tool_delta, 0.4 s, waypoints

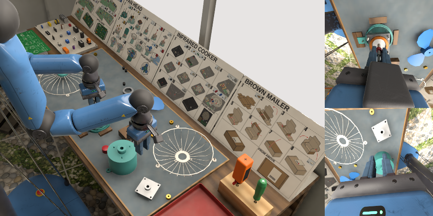R -39 931 757, 0 100 0, -67 0 -74, 21. L -251 1012 1042, 0 100 0, 91 0 40, 16. Base. Camera 1131, 2 70 72, 100 -3 0

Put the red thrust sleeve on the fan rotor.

R500500500499501499500 L500500510501500501484 B500500500
